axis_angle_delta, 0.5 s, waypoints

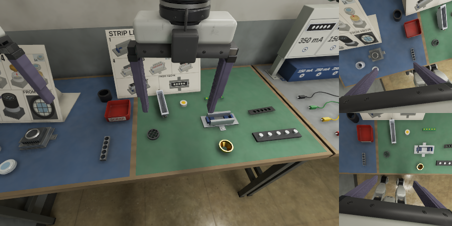R 373 -15 275, 0 0 -100, 0 -100 0, 128. L 419 374 252, 0 0 -100, 0 -100 0, 128. Base. Head 1 48. Camera 150 0 498, 67 1 -74, 1 -100 0

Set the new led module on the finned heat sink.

right position: -0.1 0.2 0.1; rotation: -0.87 -0.50 0.02 0.1
left position: -0.2 0.2 0.0; rotation: -0.42 -0.90 0.06 0.3
base: 1.3 0.0 -3.0
